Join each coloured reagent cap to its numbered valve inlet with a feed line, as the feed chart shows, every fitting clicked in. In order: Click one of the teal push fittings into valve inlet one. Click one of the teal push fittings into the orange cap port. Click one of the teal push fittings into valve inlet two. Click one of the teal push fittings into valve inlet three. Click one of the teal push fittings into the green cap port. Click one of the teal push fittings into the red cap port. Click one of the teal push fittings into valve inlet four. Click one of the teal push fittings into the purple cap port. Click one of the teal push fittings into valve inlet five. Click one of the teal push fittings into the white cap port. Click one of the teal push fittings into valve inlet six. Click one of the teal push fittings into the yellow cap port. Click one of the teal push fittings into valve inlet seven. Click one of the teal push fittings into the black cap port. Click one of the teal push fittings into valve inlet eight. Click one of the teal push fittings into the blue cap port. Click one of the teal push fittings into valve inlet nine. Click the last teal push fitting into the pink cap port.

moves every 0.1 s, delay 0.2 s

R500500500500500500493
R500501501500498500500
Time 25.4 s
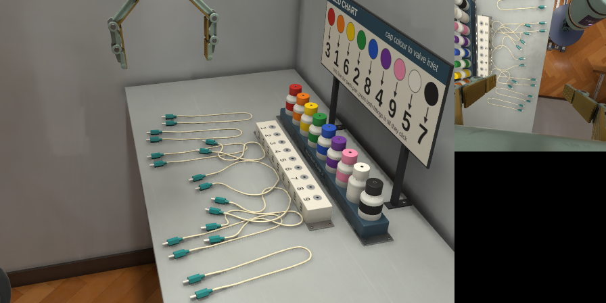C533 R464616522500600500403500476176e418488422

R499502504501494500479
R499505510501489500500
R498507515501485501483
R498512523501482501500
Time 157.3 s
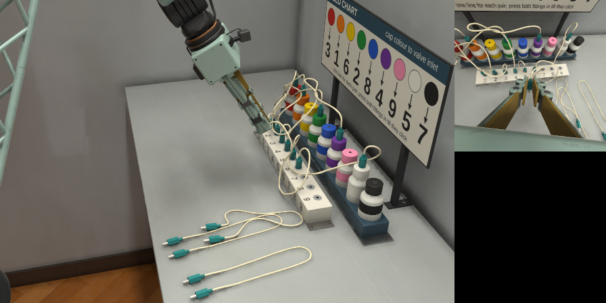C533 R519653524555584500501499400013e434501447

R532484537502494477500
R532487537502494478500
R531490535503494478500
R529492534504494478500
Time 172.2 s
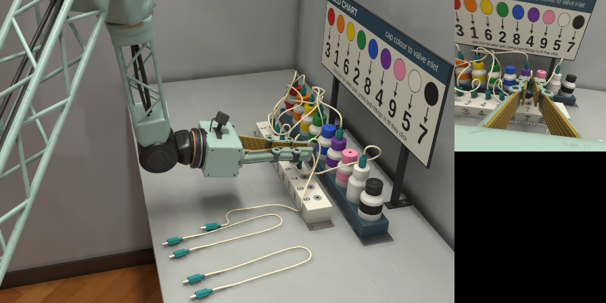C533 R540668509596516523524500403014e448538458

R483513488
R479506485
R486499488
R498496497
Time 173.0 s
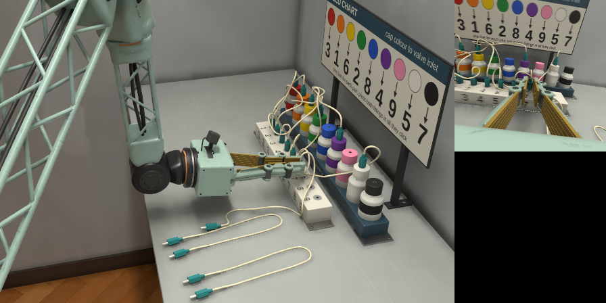C533 R537675505596514523523500403014e448546466

hold
hold
hold
hold
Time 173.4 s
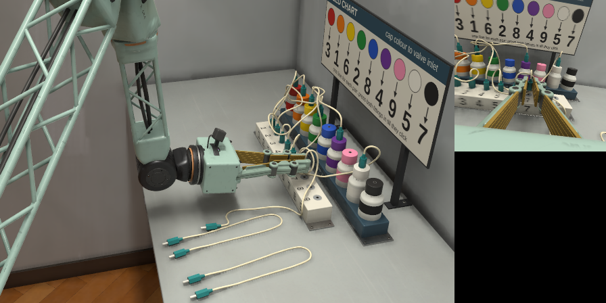C533 R539674507596514523524500403014e450546465

R500505500
R500510500
R500512500
R500510500
R500512500
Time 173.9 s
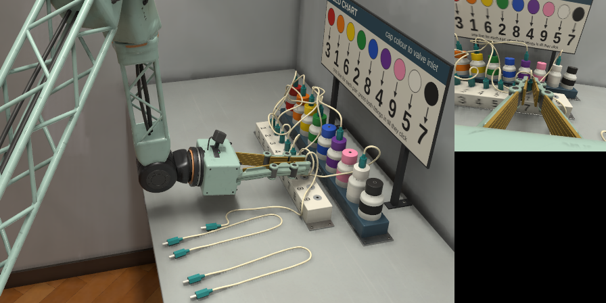C533 R539676507596514523524500403014e450548466

R500513500
R500511500
hold
R500502499
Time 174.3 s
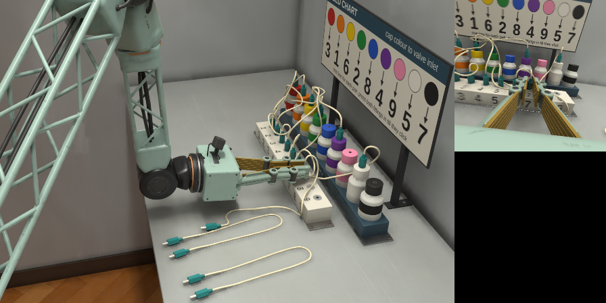C533 R539679507596513524524500403014e451552469

R500499499
R500498499
hold
R499501499
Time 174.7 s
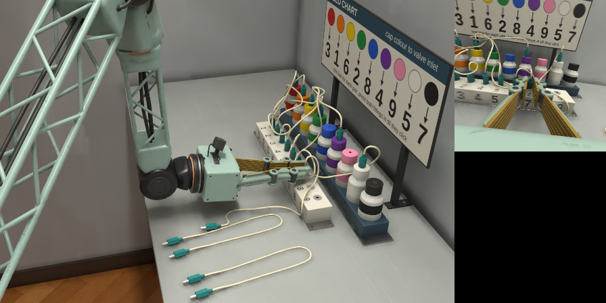C533 R539679507596514524524500403014e451551468

hold
R499502500
hold
hold
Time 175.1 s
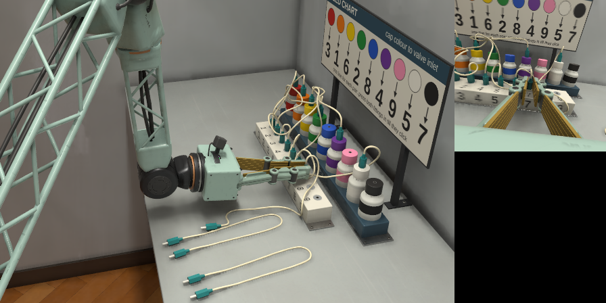C533 R539679507596514524524500403014e451551468

R499502499500500501510
R499502499500500501508
hold
hold
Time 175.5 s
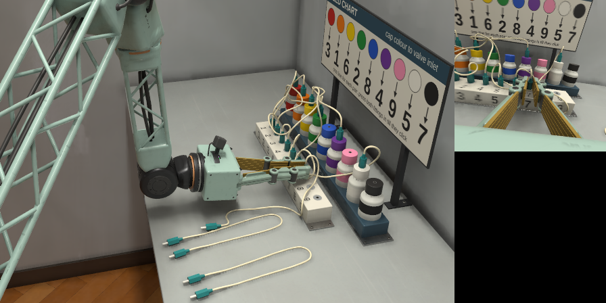C533 R539679507596513523524500403014e451551468

R502499500499500502500
R503499501499500505500
R504498500498500508500
R504498501498500509500
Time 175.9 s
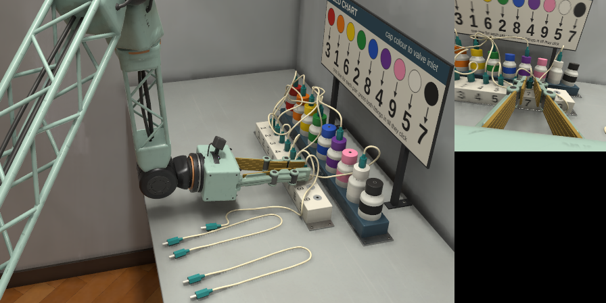C533 R539679507596515524524500403022e451551468

R504496501498500510500
R504497501498500510500
R504496500498499510500
R504498500497499511500
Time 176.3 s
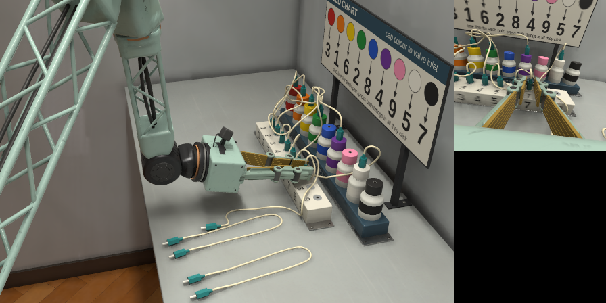C533 R541679507594525523523500403022e451543461

R504498500498500510500
R504501501498500508500
R501504500499499506500
R496503499
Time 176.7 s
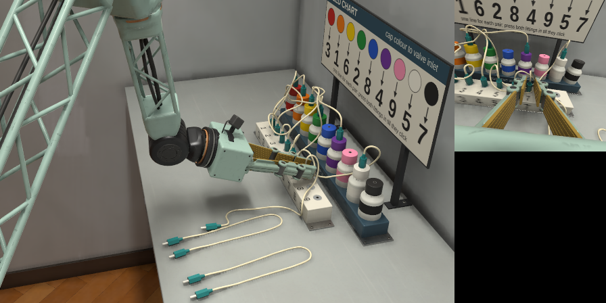C533 R542677507590538522523500403022e451534453

R491502498
R488502498
R487501496
R485501496
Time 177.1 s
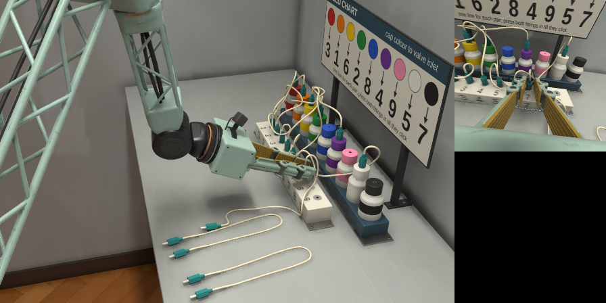C533 R541678507588542522524500403023e451532451

R484502496
R485502497
R488500497
R491497497
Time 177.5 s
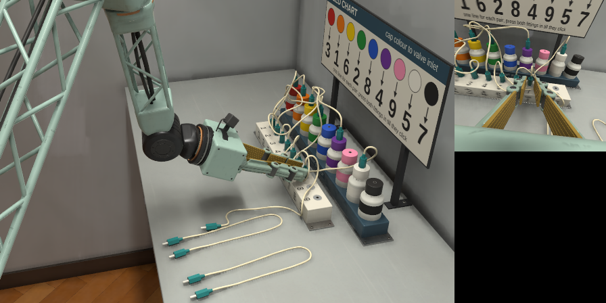C533 R536678506588542523525501403023e448531452

R496495499500501499500
R502495501500501496500
R506497502501500493500
R508499501502500491500
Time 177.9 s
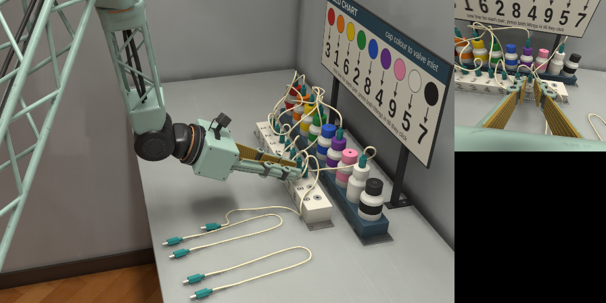C533 R533677505588542522524500403022e445530452

R508501501503500490500
R507501503503500489500
R507501502502500489500
R507501502502500489500
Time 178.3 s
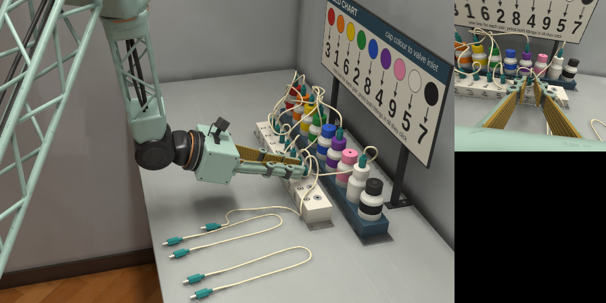C533 R535676506592532523524500403023e447535456

R507502502502500490500
R505506502502500492500
R503505501502500494500
R501504500
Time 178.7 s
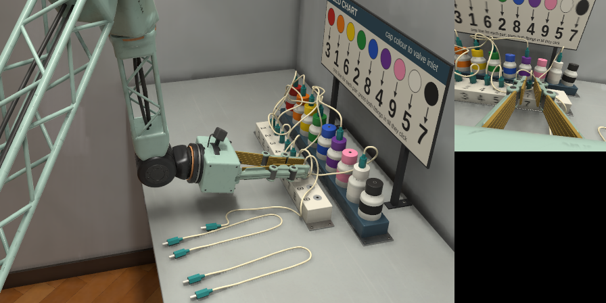C533 R538677507595520524524499403023e450545464

hold
hold
R500500500500500500478
R500500500
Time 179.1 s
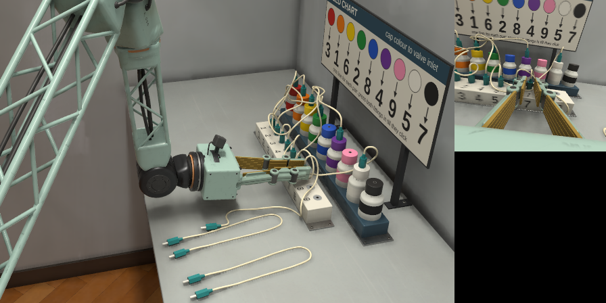C533 R539678507596514524524500403023e451550467

hold
hold
hold
hold
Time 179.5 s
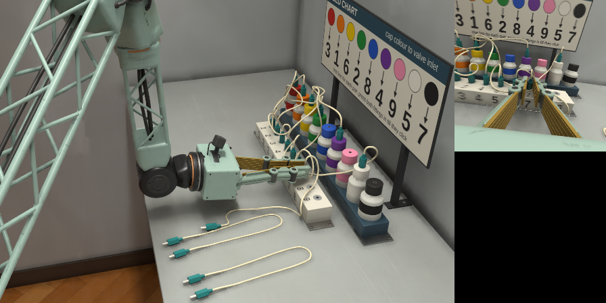C533 R539678507596514524524500403015e451550467

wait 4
R501500501
hold
hold
R501504501
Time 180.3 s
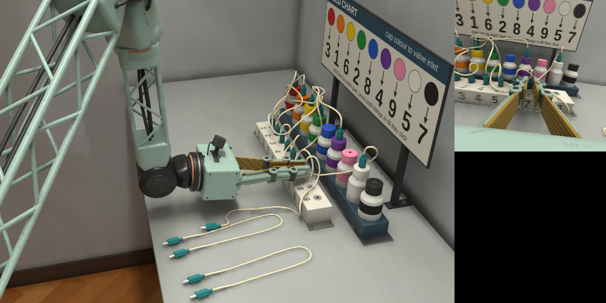C533 R539678507596514524524500403013e451550467

R501506501
R501509501
R501510501
hold
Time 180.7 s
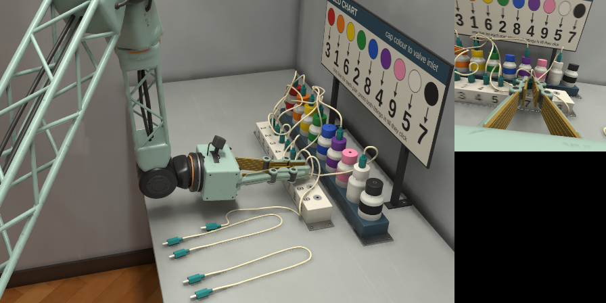C533 R539679507596514524524500403013e451551468

hold
hold
R502504501
R502500501
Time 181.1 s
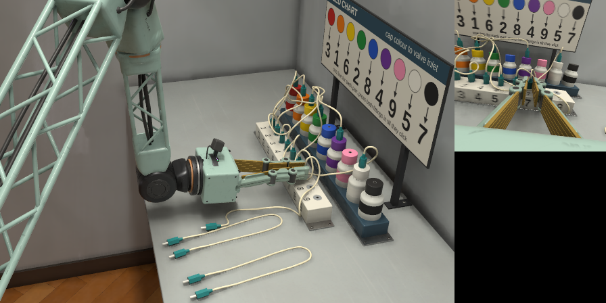C533 R539679507596511524524500403013e451553469

R501499501
R501499501
R501500501
R501501501
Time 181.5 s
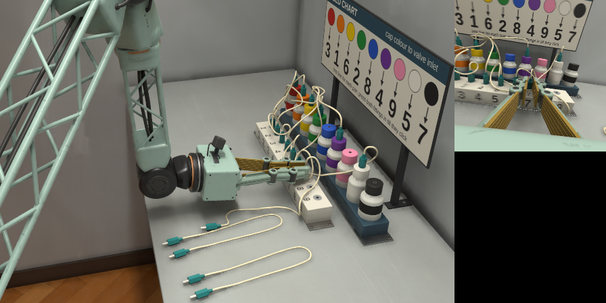C533 R539679507596515524524500403013e451550468

hold
hold
R501501501500500500513
hold
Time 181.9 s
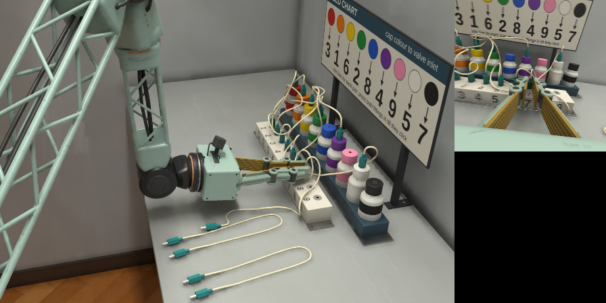C533 R539679507596514524524500403013e451551468

hold
R501501500
hold
hold
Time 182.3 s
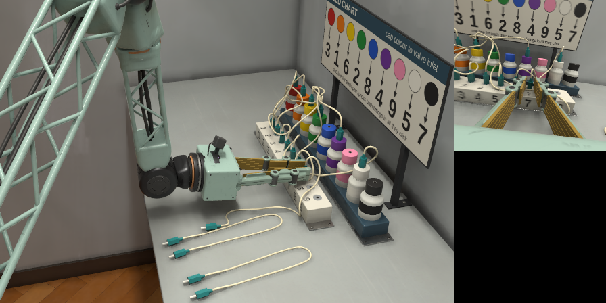C533 R539679507596514524524500403026e451551468

R497498499500500501500
R492494498500500503500
R489487497498500507500
R490482496497501512500
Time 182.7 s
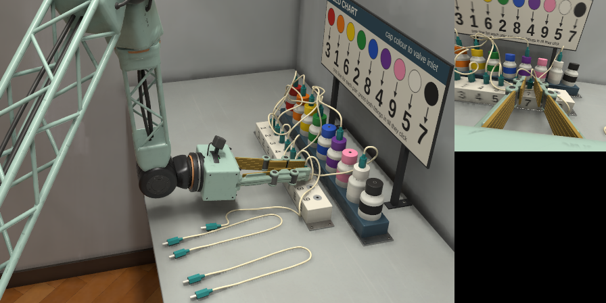C533 R538679507596515524524500403026e451550468

R491478494496501516500
R488479492495501519500
R484481489495501521500
R481483488496501521500
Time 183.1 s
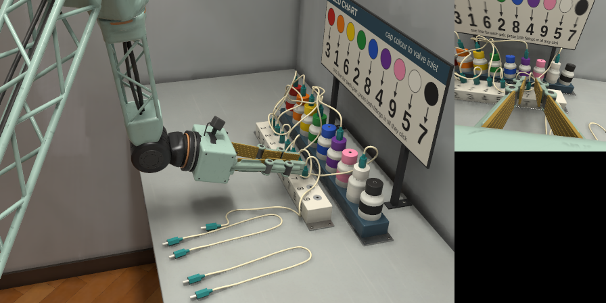C533 R534672505593531522523500403026e446535457

R479486486496501521500
R478488484495500521500
R476490483495500522500
R475492483495501522500
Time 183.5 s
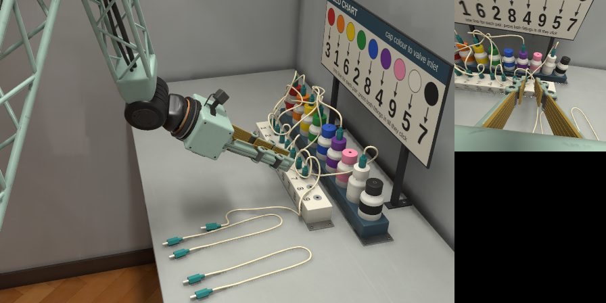C533 R526665499581555518522500402026e440515437

R475494484496501521500
R478497484496501519500
R479499484496501518500
R479501485496501517500
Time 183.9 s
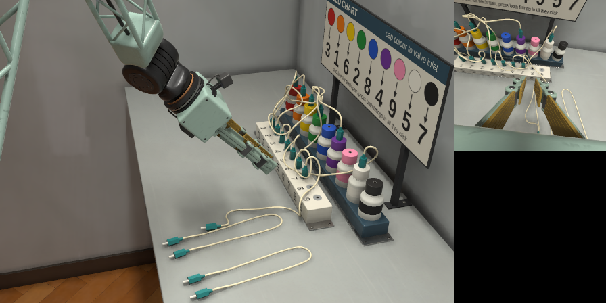C533 R516662492564576514522500402026e436503419

R480502485496501517500
R481504484496501517500
R481505485496501517500
R481506485497501517500
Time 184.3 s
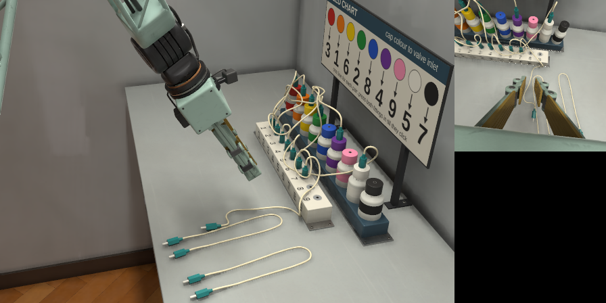C533 R507662486546588510521500402026e436498409

R480509485496500518500
R480511484496500519500
R481513486495501521500
R483514487495501522500
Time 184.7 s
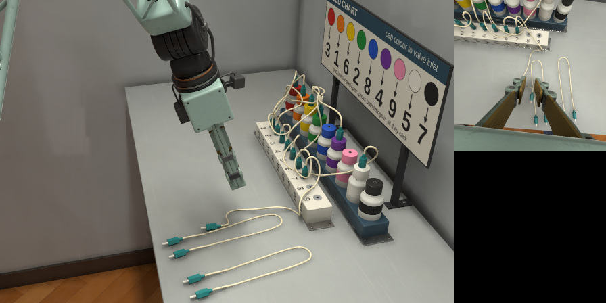C533 R500664480526596505521500402026e439497405

R485516489496501521500
R488516491496501520500
R491517494497501516500
R495517497498500512500
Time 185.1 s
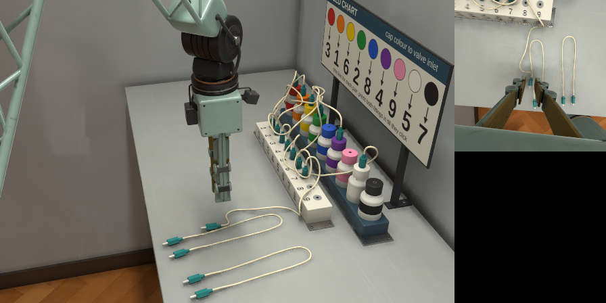C533 R493669476500600500519500402026e447499406

R496513497
R499506498
hold
hold
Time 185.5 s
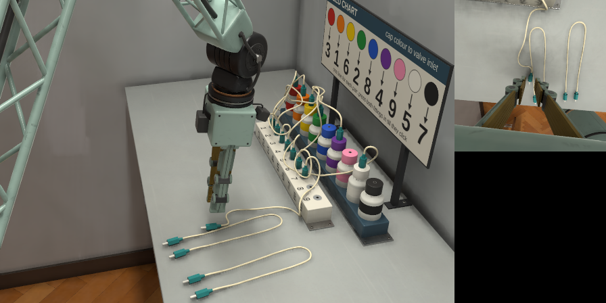C533 R491675475487599497519500402026e455504411

R500501500
hold
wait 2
R500511500500501500500
R500522500
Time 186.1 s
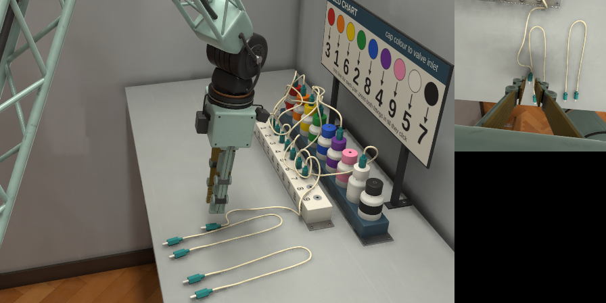C533 R491675474487599498519500402026e455505411

R501530500
R500528500500501500500
R500524500
R500518500
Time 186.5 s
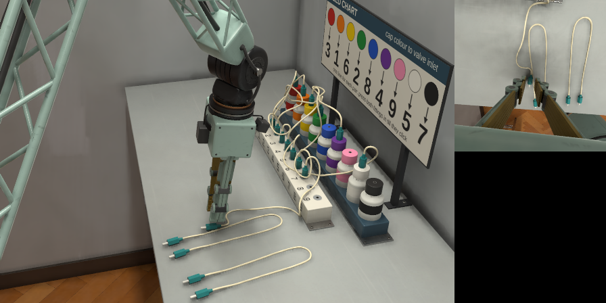C533 R491683474486599497518500402026e458508415

R500509500
hold
hold
R500501500500500500490
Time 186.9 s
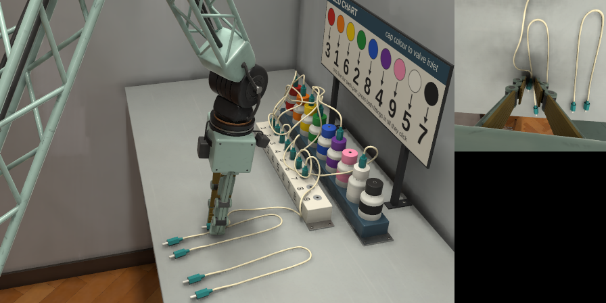C533 R491690474486599497518500402026e461511419

R500501500500500500490
R500501500500500500490
R500501500500500500490
R500500500500500500484
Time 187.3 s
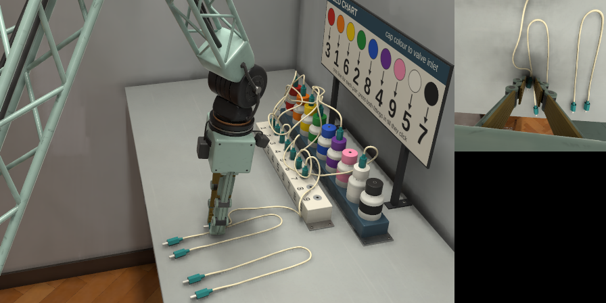C533 R491690474487599498518500402025e461511419

hold
hold
hold
hold
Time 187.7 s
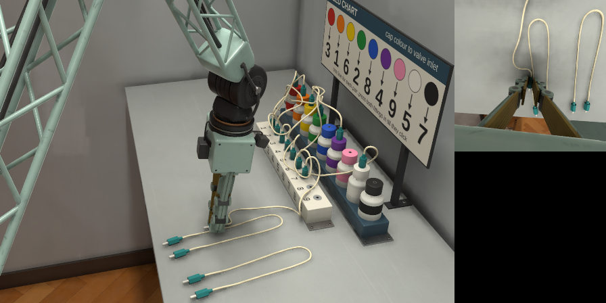C533 R491690474487599498518500402015e461511419

hold
R500501500500500500510
R500501500500500500506
hold
R500501500
hold
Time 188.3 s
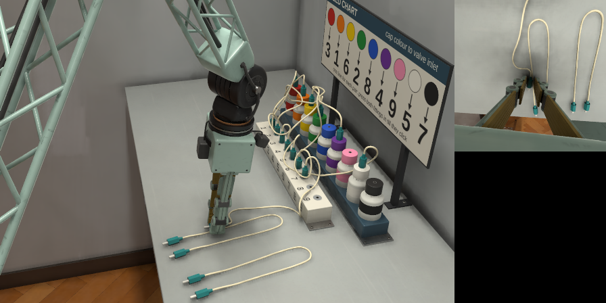C533 R491690474487599498518500402022e461511419

R502499500
R503499501
R504500501
R503501501
R502501500
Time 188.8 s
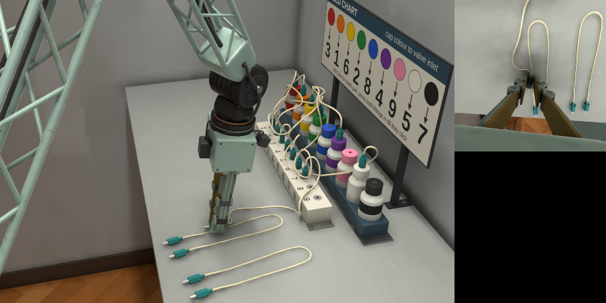C533 R492690474487599498518500402021e462511419

R501501500
R500501500500500500479
hold
hold
hold
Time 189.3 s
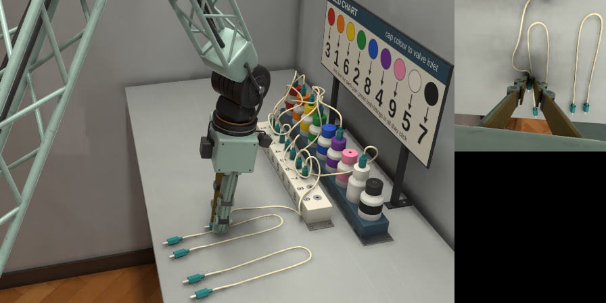C533 R493690475486599498518500402021e462512420

hold
hold
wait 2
R500489500500500499500
R501478500501500497500
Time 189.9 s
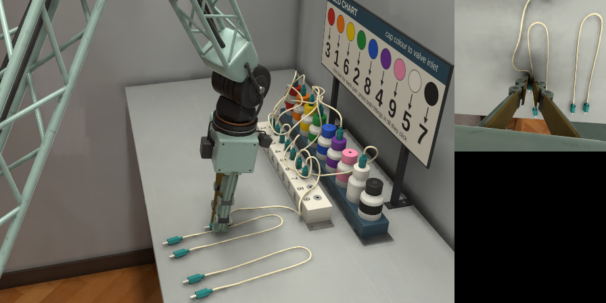C533 R493690475486599497518500402014e462512420

R505468500502499491500
R510467500502499485500
R515466499502499481500
R520467499503499480500
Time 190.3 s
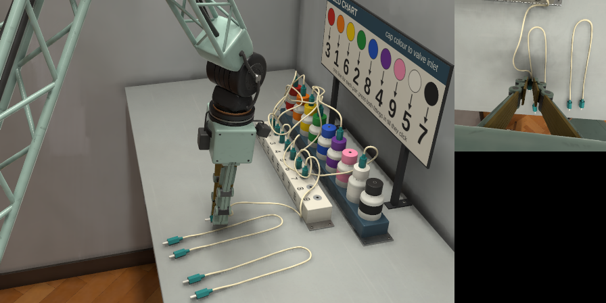C533 R494683475491600499518501402014e457507414

R525469500503499480500
R528470500503500480500
R530473500502500480500
R531476499502500481500
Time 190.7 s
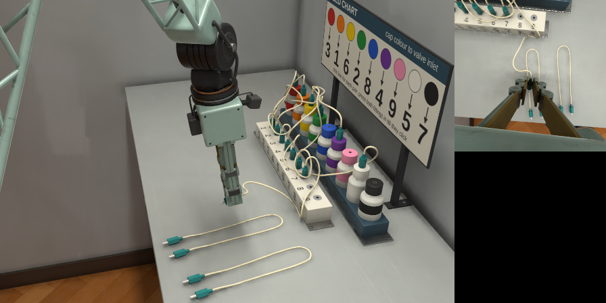C533 R501669474516599504520501402014e445498404

R531478500503499482500
R531480500503499482500
R531482500503500483500
R533483501503500483500
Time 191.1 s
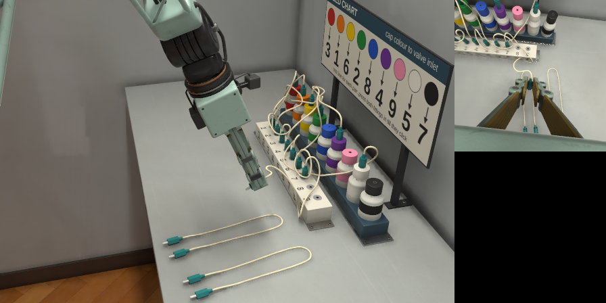C533 R514659474539592508520500402014e440494399

R533484499503500483500
R533485500503500483500
R534486500503500483500
R536487500503499482500
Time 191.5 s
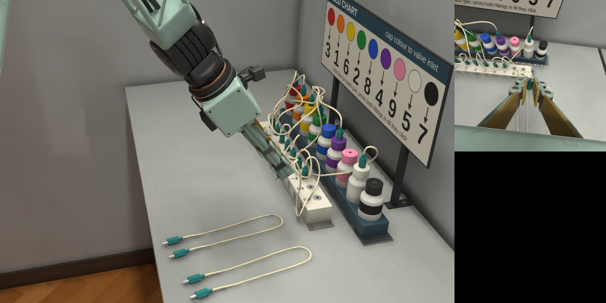C533 R527652474557581513521500402014e439494398

R538489500504499481500
R540489500504499479500
R541492500504500478500
R540495500505500478500
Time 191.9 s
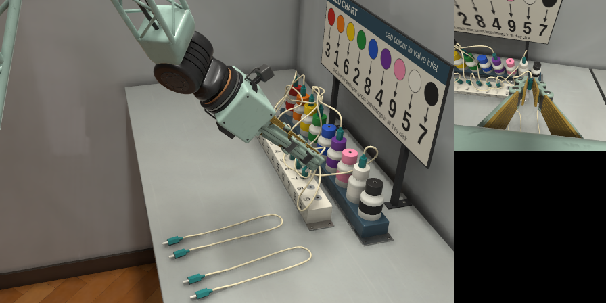C533 R541647473573566517522500402014e442496401

R537498501505499478500
R534502500505499477500
R531506501505499477500
R528511501505500478500
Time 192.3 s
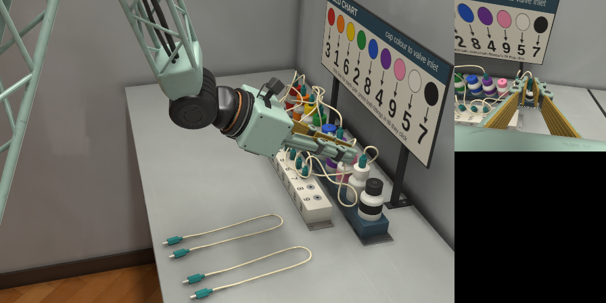C533 R557644473588543521523500403014e452503411

R522516501504500483500
R516521501503500490500
R509518500
hold
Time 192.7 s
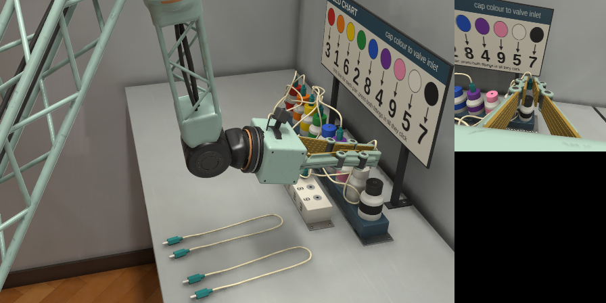C533 R569648474595518523524500403014e468519427

hold
hold
R500501500
hold
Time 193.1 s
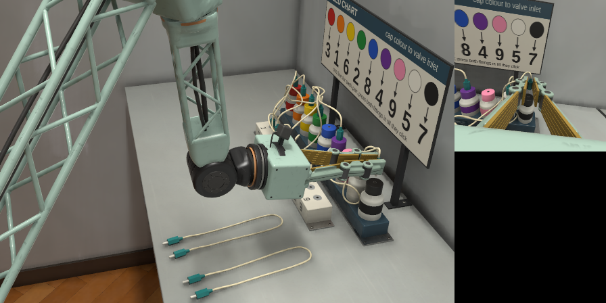C533 R571652474596514524524500403014e473526432

hold
R500506500
R501512500
R501514500
R500511500
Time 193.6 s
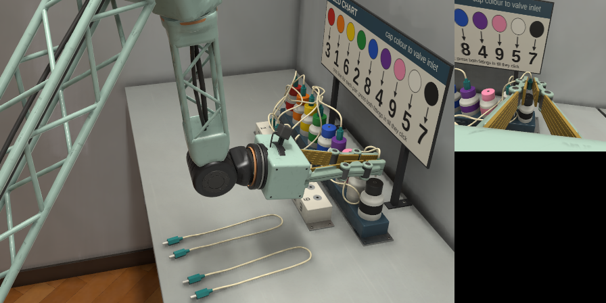C533 R571653474596514524524500403014e474526432

R500509500
R500510500
R500512500
R500513500
